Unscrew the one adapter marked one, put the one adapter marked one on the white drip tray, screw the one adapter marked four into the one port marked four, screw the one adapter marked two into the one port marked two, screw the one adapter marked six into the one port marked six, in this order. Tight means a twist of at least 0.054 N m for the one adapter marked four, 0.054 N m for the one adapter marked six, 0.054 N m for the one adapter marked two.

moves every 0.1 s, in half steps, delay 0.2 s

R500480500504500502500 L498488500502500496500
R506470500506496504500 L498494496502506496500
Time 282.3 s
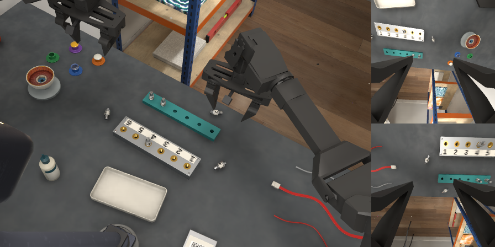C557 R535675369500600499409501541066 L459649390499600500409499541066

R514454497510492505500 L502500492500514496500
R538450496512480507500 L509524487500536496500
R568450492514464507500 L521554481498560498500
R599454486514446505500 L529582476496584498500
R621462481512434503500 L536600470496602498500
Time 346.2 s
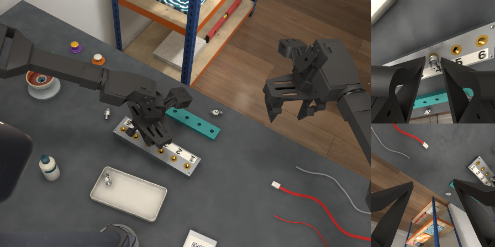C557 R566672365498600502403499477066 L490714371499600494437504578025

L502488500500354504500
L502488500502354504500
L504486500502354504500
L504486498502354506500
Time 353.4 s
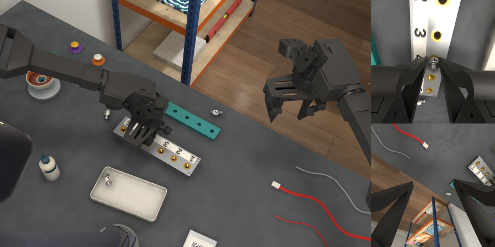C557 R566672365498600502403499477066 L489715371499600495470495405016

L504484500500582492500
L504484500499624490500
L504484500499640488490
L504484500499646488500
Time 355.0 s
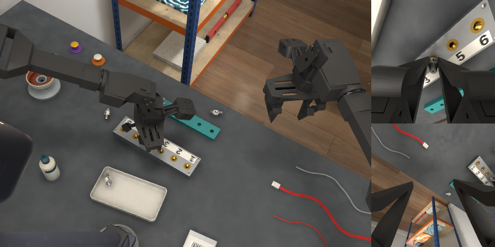C557 R566672365498600502403499477066 L489715371498600494477505597015

L506484500499648486500
L506484500499648488500
L506484500499650488500
L506484500499648488500
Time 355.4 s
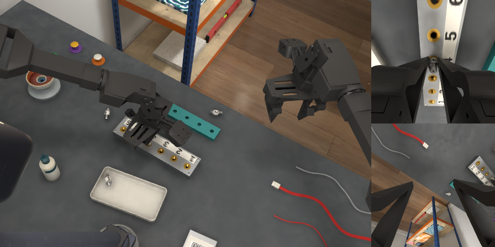C557 R566672365498600502403499477066 L489715371498600494557506582015

L506484498499648488500
L506486498499648488500
L506486500499650488500
L506486500499650488500
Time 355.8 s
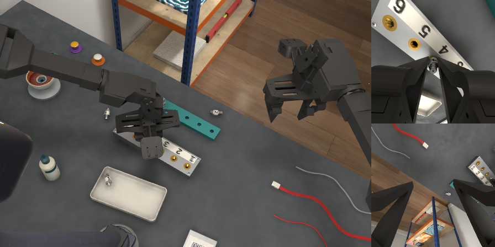C557 R566672365498600502403499477066 L489715371499600494599502514015

L506486500499650488500
L506486500499648488500
L506486498501640490500
L506486500502602492500
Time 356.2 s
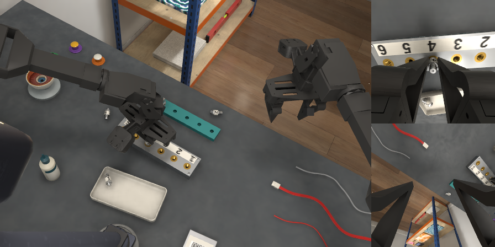C557 R566672365498600502403499477066 L489715371499600494576497435015

L506486500502558494500
hold
hold
L506484500500458500511
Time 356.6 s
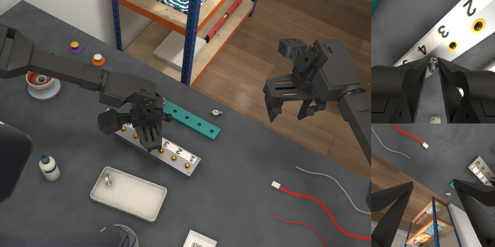C557 R566672365498600502403499477066 L489715371499600495533495406015

L506484500500410502500
L506484500500370504500
L508484500502356504500
L508484500502354504500
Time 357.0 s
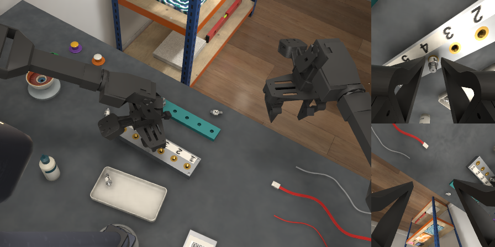C557 R566672365498600502403499477066 L489715371498600494556496417026

L508484500502352504500
L508484500500354504500
L508484498500352504500
L508486498500354504500
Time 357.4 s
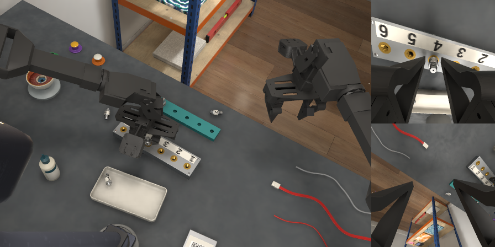C557 R566672365498600502403499477066 L489715371498600495599501485026

L506486500500352504500
L506486500500352504500
L506486502500352504500
L506486502500352504500
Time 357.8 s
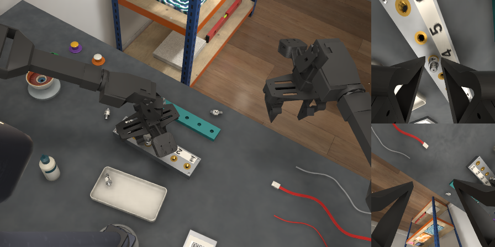C557 R566672365498600502403499477066 L489715371498600494578505562026

L506486504500352504500
L506486504500352504500
L504486504500352504500
L504486502500350504500
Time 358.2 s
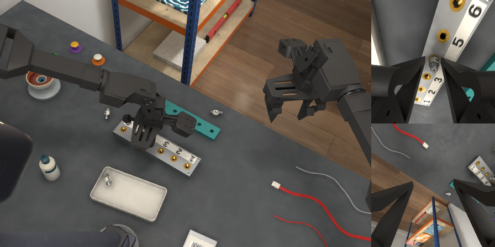C557 R566672365498600502403499477066 L489715371499600494507506600026

L504484502500350504500
L504484500500350504500
L504482500502352504496
L502482500502352504500
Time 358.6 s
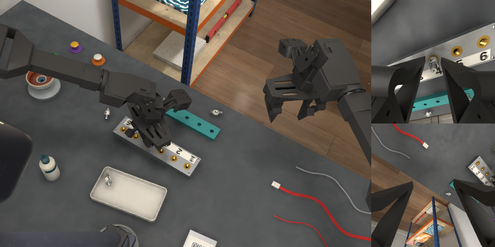C557 R566672365498600502403499477066 L489715371499600494430504572026

L502482500502352504500
L502482498500354504500
L504482498500354504500
L504482498502354504500
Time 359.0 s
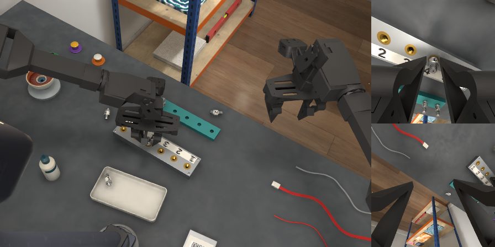C557 R566672365498600502403499477066 L489716371499600494400499496022

L504482498502354504500
L506482498502354504500
L506480498502360504489
L506480500500398502500
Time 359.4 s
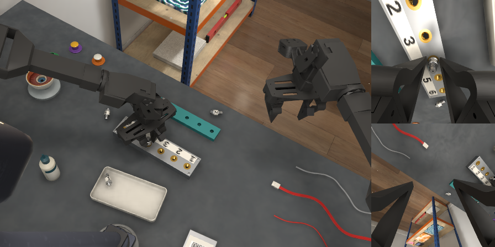C557 R566672365498600502403499477066 L489716371499600495435495424022

L506480500500448498500
L506480500500522494500
L506480500499582490500
L506482500499624488500
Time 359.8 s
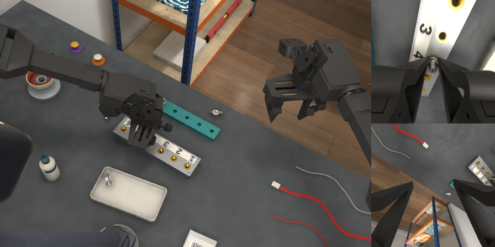C557 R566672365498600502403499477066 L489716371498600495482495402015

L506482500499640488490
L506482500499646488500
L506482498499648486500
L506482498499648486500
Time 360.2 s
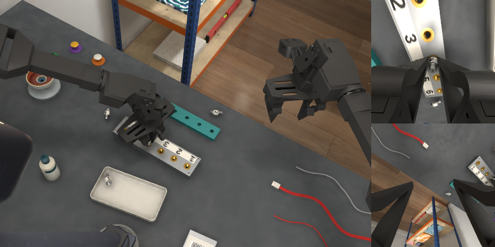C557 R566672365498600502403499477066 L489716371498600495426495432015

L506482498499648488500
L506482498497648488500
L506482498497648488500
L506482498497648488500
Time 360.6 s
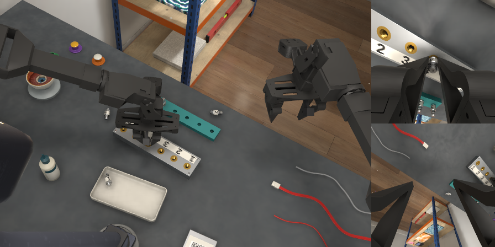C557 R566672365498600502403499477066 L489716371499600495400499509015

L506482498499648488500
L504482498499650488500
L504482498499650488500
L504482498499650488500
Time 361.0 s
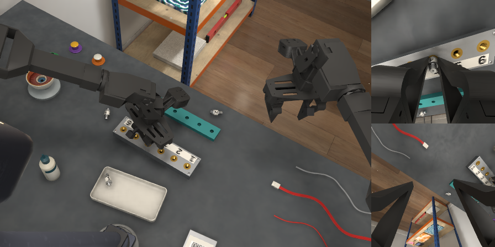C557 R566672365498600502403499477066 L489716371499600494440504580015

L504484498499648488500
L504482498499648488500
L504482500499648490500
L504482500499648490500
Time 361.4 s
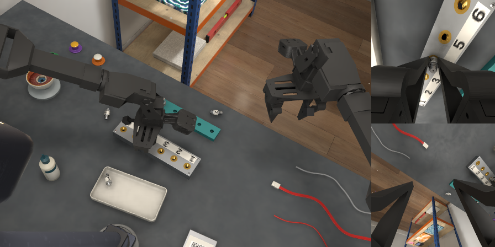C557 R566672365498600502403499477066 L489716371499600494519506598015

L504482500499650490500
L504482500499648488500
L504482500499650488500
L504482500501650488500
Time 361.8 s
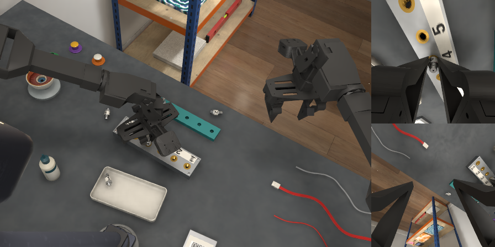C557 R566672365498600502403499477066 L489716371499600494585504552015

L504482500501648488500
L504482500501648488500
L504482500499650488500
L506482500499650488500
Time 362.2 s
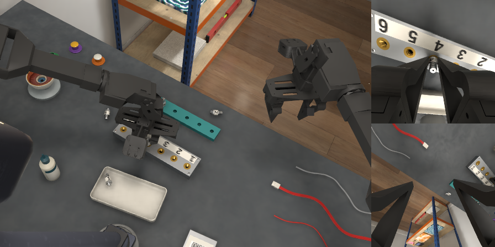C557 R566672365498600502403499477066 L489716371498600494596500472015

L506482500499642488500
L506482500499602490500
L506482500500558492500
hold
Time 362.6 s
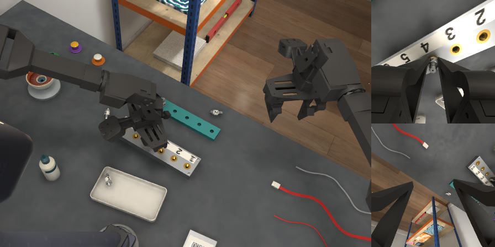C557 R566672365498600502403499477066 L489716371498600494546496411015

hold
L506482500502456498511
L506480500502410500500
L506480500502370502500
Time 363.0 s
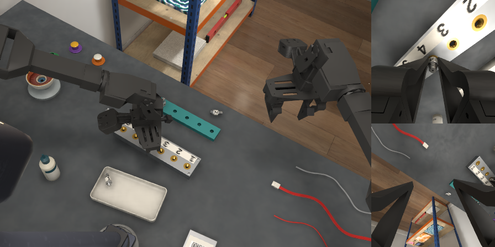C557 R566672365498600502403499477066 L489716371498600494531495405016

L506480500502358504500
L506482500502354504500
L506482500502354504500
L506482500502352504500
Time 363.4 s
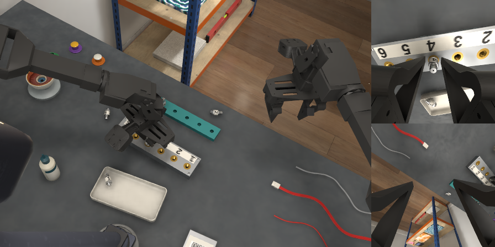C557 R566672365498600502403499477066 L489716371498600495584499446026

L506482500500352504500
L506482500500352504500
L506482500500352504500
L506480502502352504500
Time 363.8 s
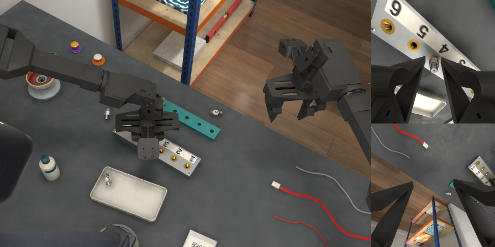C557 R566672365498600502403499477066 L489716371498600494597504526026

L506480502502352504500
L506480502502352504500
L506480502502352504500
L506478502502352502500
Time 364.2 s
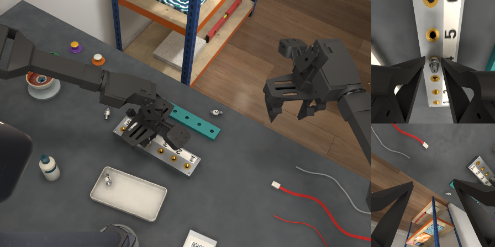C557 R566672365498600502403499477066 L489716371498600494546506589026

L506478502502352502500
L506478504502352502500
L506478504502354502500
L504478502502354502500
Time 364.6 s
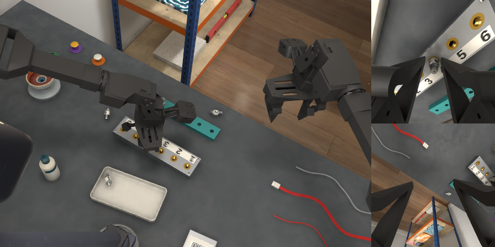C557 R566672365498600502403499477066 L489716371498600494465505594026

L504478502502354502496
L504478502502352502500
L506478502502352502500
L506478502502352502500
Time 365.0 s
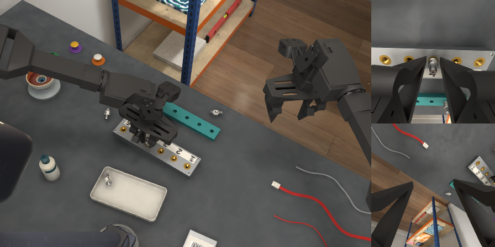C557 R566672365498600502403499477066 L489716371498600494407501538022

L506478502502352502500
L506478500502352502500
L506478500502352502500
L508478500502354502500
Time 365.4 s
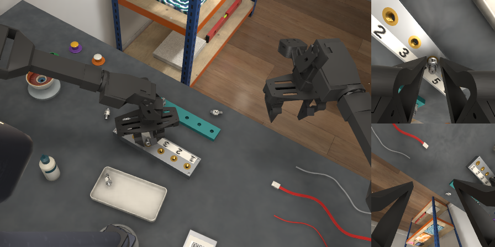C557 R566672365498600502403499477066 L489716371498600494410496457022

L508478500502360502489
L508478500502398500500
L508478500502448498500
L508478500500522494500
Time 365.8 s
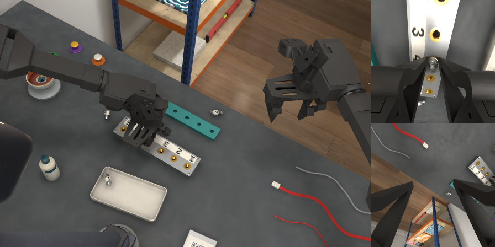C557 R566672365498600502403499477066 L489716371498600495461494408017

L508478500499582490500
L508478500499624488500
L508478500499642486490
L508478500499648486500
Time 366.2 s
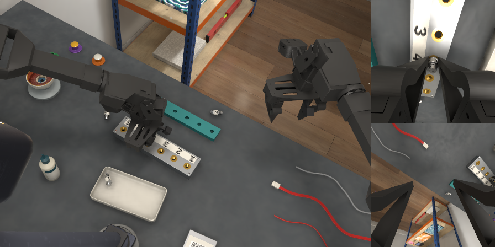C557 R566672365498600502403499477066 L489716371498600495459494409015

L508478500499648486500
L506478498499648486500
L506478498499648486500
L506478498499648486500
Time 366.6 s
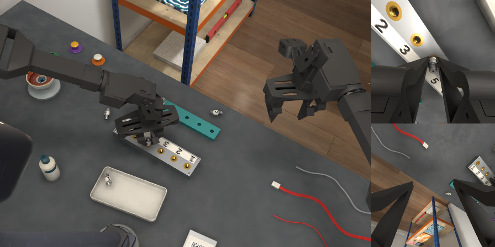C557 R566672365498600502403499477066 L489716371498600495405497468015

L506478498497648488500
L506478498497648488500
L506478498497648488500
L504478498499648488500
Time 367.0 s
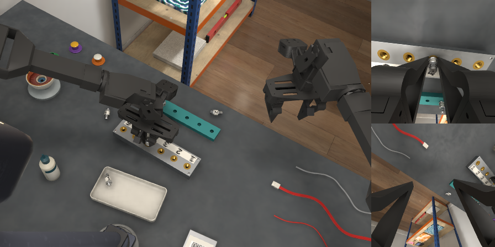C557 R566672365498600502403499477066 L489716371499600495413502549015

L504478498499648488500
L502478498499650488500
L502478498499650488500
L502478500499650488500
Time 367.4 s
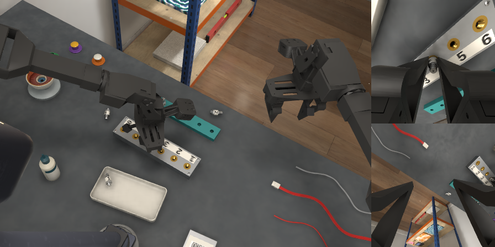C557 R566672365498600502403499477066 L489716371499600494477505597015

L504478500499648488500
L502478500499648488500
L502478500499648488500
L502478502501648488500
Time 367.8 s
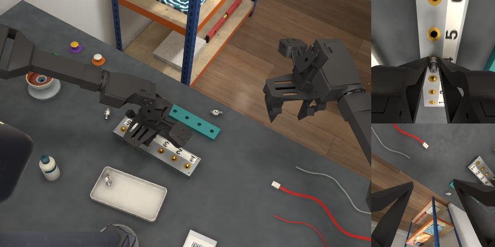C557 R566672365498600502403499477066 L489716371499600494557506582015

L504478502501648488500
L504478502501650488500
L504478502501650488500
L504478502501650488500
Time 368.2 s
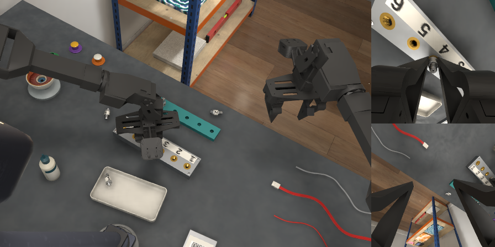C557 R566672365498600502403499477066 L489716371499600494597503524015

L506478502501648488500
L506478502501648488500
L506478502499642488500
L506478502499604490500
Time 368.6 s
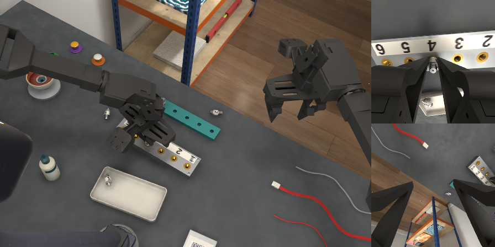C557 R566672365498600502403499477066 L489716371498600494576498436015

hold
hold
hold
L506478502502456498511
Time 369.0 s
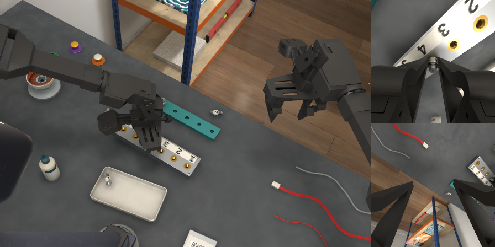C557 R566672365498600502403499477066 L489716371498600494532495405015

L506478502502410500500
L508478502502370502500
L508478500502358502500
L510478499502354502500
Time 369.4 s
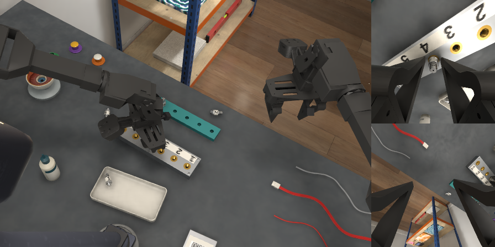C557 R566672365498600502403499477066 L489716371498600495548496412026

L510478499502354504500
L510478499502354504500
L510476499500352504500
L510478499500352502500
